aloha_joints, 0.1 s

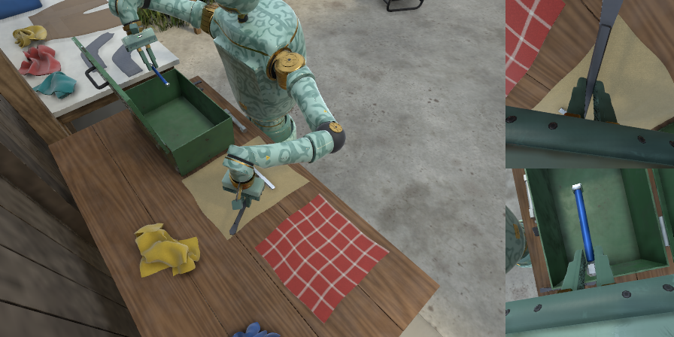R joints 127 55 -86 114 -86 95 -56, 463 -153 235, 0 47 -88, 100 -1 0, 15. L joints 92 72 -64 92 133 -130 95, 511 473 98, -1 1 -100, 50 -87 -2, 12. Torso joints 187. Base. Camera 753 833 863, -36 -47 -81, -78 63 -2
[1.603, 1.265, -1.120, 1.609, 2.315, -2.266, 1.657, 0.11, 2.212, 0.963, -1.496, 1.985, -1.496, 1.660, -0.984, 0.13, 0.187, 0.000, 0.000, 0.000]

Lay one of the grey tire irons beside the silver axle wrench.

[1.605, 1.262, -1.122, 1.605, 2.316, -2.268, 1.663, 0.00, 2.212, 0.963, -1.496, 1.985, -1.496, 1.660, -0.984, 0.00, 0.187, 0.000, 0.000, 0.000]
